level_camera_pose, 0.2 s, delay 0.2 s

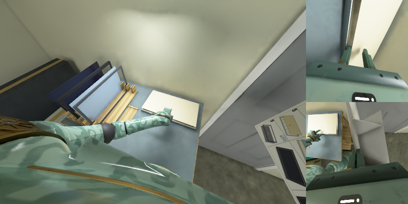R 544 222 35, -3 90 43, 99 9 -12, 3. L 106 638 397, 25 76 60, 30 -65 70, 35. Base. Head 22 51. Camera 680, 0 78 63, 100 0 0
R636556259497590543599509488003 L526659349525576560530435570035 B500500500 E500500

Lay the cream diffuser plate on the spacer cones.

R636555259497590543599509488000 L524658344520586547533449580034
